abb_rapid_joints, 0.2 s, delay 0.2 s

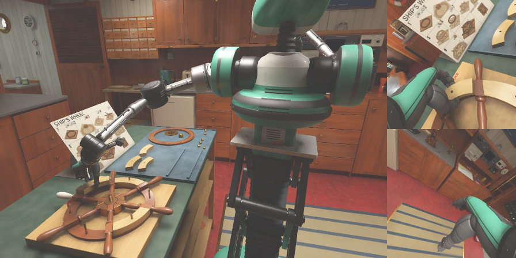R joints 91 0 -47 62 36 -101 41, 595 13 471, 0 0 -100, 100 0 0, 96, tips 15 -12 123, 21 106 124, 4 106 125, -13 107 122, -28 104 102. L joints 135 113 62 69 -44 -86 -114, -356 608 72, 1 1 -100, -31 -95 -1, 29, tips 15 -23 124, 24 -67 126, 6 -67 125, -10 -43 56, -22 -42 51. Torso joints 376. Base. Camera -876 -69 558, 85 40 -34, 42 -91 -2
T_ROB_R: MoveAbsJ [91.0,0.2,-46.6,61.6,36.3,-101.2,40.6], vmax, fine, tool0;
T_ROB_R: g_MoveTo 96.0;
T_ROB_R: Set_thumb [14.9,-12.0,123.1];
T_ROB_R: Set_index [21.1,105.6,124.2];
T_ROB_R: Set_middle [3.9,106.3,125.3];
T_ROB_R: Set_ring [-12.6,106.7,121.6];
T_ROB_R: Set_little [-28.2,104.4,102.2];
T_ROB_L: MoveAbsJ [135.0,113.1,62.5,68.7,-44.1,-85.8,-114.5], vmax, fine, tool0;
T_ROB_L: g_MoveTo 29.3;
T_ROB_L: Set_thumb [15.0,-23.0,124.2];
T_ROB_L: Set_index [23.7,-67.2,125.5];
T_ROB_L: Set_middle [6.3,-67.4,125.1];
T_ROB_L: Set_ring [-10.5,-43.0,55.6];
T_ROB_L: Set_little [-22.0,-41.5,51.1];
Set_torso [375.5];
Set_base [0.0,0.0,0.0];

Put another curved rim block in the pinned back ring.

T_ROB_L: MoveAbsJ [135.5,114.5,62.9,67.0,-43.5,-84.6,-115.0], vmax, fine, tool0;
T_ROB_L: g_MoveTo 14.5;
T_ROB_L: Set_thumb [16.3,-42.3,119.3];
T_ROB_L: Set_index [22.8,-59.0,123.4];
T_ROB_L: Set_middle [6.0,-59.3,122.1];
T_ROB_L: Set_ring [-10.7,-43.3,55.2];
T_ROB_L: Set_little [-21.2,-40.6,51.9];
